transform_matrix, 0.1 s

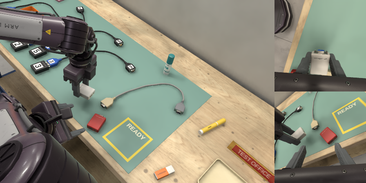R 551 -37 84, 77 13 -62, -18 -90 -41, 68. L 652 64 58, 0 0 -100, 95 31 0, 41. Camera 317 -389 684, 56 38 -74, 68 -71 15
right matrix: 0.609 -0.176 0.773 0.551 -0.424 -0.896 0.130 -0.037 0.670 -0.407 -0.620 0.084; gripper: 0.068
left matrix: -0.309 0.951 0.000 0.652 0.951 0.309 0.004 0.064 0.003 0.001 -1.000 0.058; gripper: 0.041

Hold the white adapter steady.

right matrix: 0.562 -0.005 0.827 0.550 -0.201 -0.971 0.131 -0.017 0.802 -0.240 -0.547 0.073; gripper: 0.065
left matrix: -0.052 0.999 0.000 0.650 0.999 0.052 0.004 0.058 0.004 0.000 -1.000 0.059; gripper: 0.031
